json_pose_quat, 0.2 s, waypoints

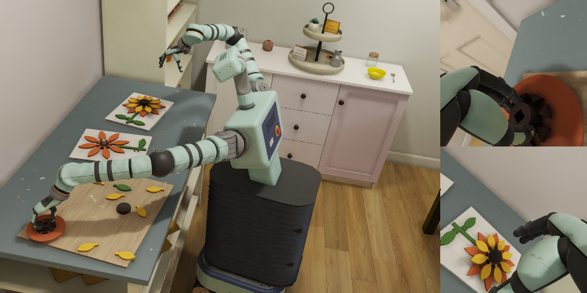R 517 -110 299, 0 0 -100, 100 0 0, 81, tips 13 -10 103, 18 89 104, 3 90 105. L 580 728 48, 1 0 -100, -55 -83 -1, 27, tips 13 -20 104, 18 -59 105, 3 -59 105. Base. Camera -250 1630 1173, 23 -80 -56, -94 -34 10
{"right": {"position": [0.517, -0.110, 0.299], "rotation": [0.001, -0.707, -0.707, 0.002], "gripper": 0.081, "thumb": [0.013, -0.010, 0.103], "index": [0.018, 0.089, 0.104], "middle": [0.003, 0.090, 0.105]}, "left": {"position": [0.580, 0.728, 0.048], "rotation": [0.003, -0.958, 0.287, -0.003], "gripper": 0.027, "thumb": [0.013, -0.020, 0.104], "index": [0.018, -0.059, 0.105], "middle": [0.003, -0.059, 0.105]}, "base": [0.000, 0.000, 0.000]}

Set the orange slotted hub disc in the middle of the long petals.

{"right": {"position": [0.516, -0.111, 0.299]}, "left": {"position": [0.583, 0.707, 0.056], "rotation": [0.006, -0.953, 0.303, -0.003], "gripper": 0.012, "thumb": [0.014, -0.034, 0.101], "index": [0.017, -0.049, 0.103], "middle": [0.004, -0.053, 0.104]}, "base": [0.000, 0.000, 0.001]}
